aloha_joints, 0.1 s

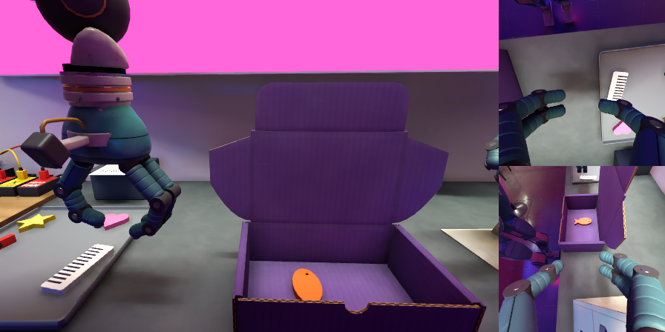R joints 62 91 -56 99 137 -67 12, 434 -293 164, 1 67 -74, 100 -1 0, 52, tips 0 -36 146, 12 33 146, -12 34 147. L joints 124 50 -125 104 -69 51 143, 461 155 86, 2 3 -100, 16 99 3, 43, tips 0 31 130, 12 -29 131, -12 -29 131. Torso joints 470. Base. Head 0 17. Camera 201 0 246, 96 0 -30, 0 -100 0
[2.159, 0.876, -2.176, 1.818, -1.205, 0.890, 2.500, 0.34, 0.000, 0.031, 0.130, 0.012, -0.029, 0.131, -0.012, -0.029, 0.131, 1.084, 1.594, -0.978, 1.725, 2.385, -1.170, 0.210, 0.41, 0.000, -0.036, 0.146, 0.012, 0.033, 0.146, -0.012, 0.034, 0.147, 0.470, 0.000, 0.000, 0.000, -0.001, 0.301]

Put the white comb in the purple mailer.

[2.078, 0.983, -2.184, 1.762, -1.210, 0.894, 2.287, 0.34, 0.000, 0.030, 0.130, 0.012, -0.029, 0.131, -0.012, -0.029, 0.131, 1.085, 1.593, -0.979, 1.724, 2.384, -1.171, 0.211, 0.42, 0.000, -0.036, 0.145, 0.012, 0.033, 0.146, -0.012, 0.034, 0.147, 0.470, 0.000, 0.000, 0.000, -0.002, 0.301]
